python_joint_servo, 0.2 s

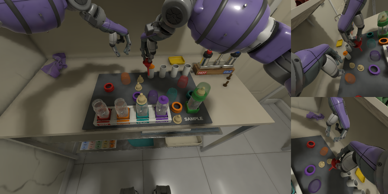R joints 111 34 -75 101 64 -73 39, 570 -36 223, 0 0 -100, 88 47 0, 4, tips 16 39 123, 25 63 126, 6 52 123, -10 42 56. L joints 129 34 -102 77 111 -51 -17, 620 78 226, 0 0 -100, -57 82 0, 23, tips 15 -28 124, 23 -66 125, 6 -66 125, -10 -40 66. Torso joints 415. Base. Head -3 53. Camera 166 -4 488, 61 -3 -80, -5 -100 0
right.servo_j([1.941, 0.589, -1.301, 1.757, 1.119, -1.282, 0.673])
right.gripper.move(0.004)
right.move_thumb(0.016, 0.039, 0.123)
right.move_index(0.025, 0.063, 0.126)
right.move_middle(0.006, 0.052, 0.123)
right.move_ring(-0.010, 0.042, 0.056)
left.servo_j([2.258, 0.594, -1.778, 1.345, 1.937, -0.895, -0.298])
left.gripper.move(0.023)
left.move_thumb(0.015, -0.028, 0.124)
left.move_index(0.023, -0.066, 0.125)
left.move_middle(0.006, -0.066, 0.125)
left.move_ring(-0.010, -0.040, 0.066)
torso.move(0.415)
base.move(0.000, 0.000, 0.000)
head.move(-0.048, 0.920)

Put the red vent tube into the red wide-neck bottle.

right.servo_j([1.964, 0.475, -1.313, 1.850, 1.069, -1.379, 0.863])
right.gripper.move(0.000)
right.move_thumb(0.018, 0.051, 0.119)
right.move_index(0.022, 0.049, 0.121)
right.move_middle(0.006, 0.053, 0.124)
left.servo_j([2.258, 0.595, -1.779, 1.348, 1.933, -0.892, -0.295])
left.move_thumb(0.015, -0.028, 0.125)
left.move_index(0.023, -0.066, 0.126)
